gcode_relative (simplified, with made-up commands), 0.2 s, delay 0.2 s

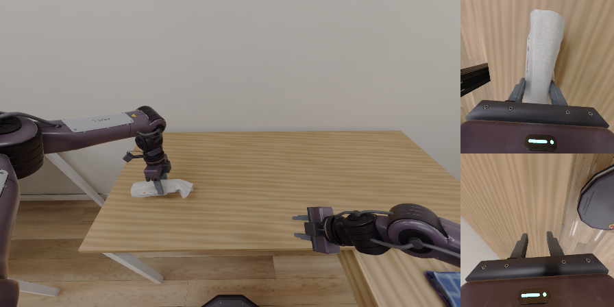R 357 -216 930, 40 34 -85, -91 0 -42, 38. L 523 264 909, -23 -1 -97, 97 2 -23, 46. Base. Head 0 45. Camera 137 -1 1482, 70 0 -71, 0 -100 0

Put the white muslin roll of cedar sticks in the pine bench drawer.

T2 G91 G1 X-15.7 Y-23.9 Z2.1 A0.1 B1.2 C0.0 S43.1
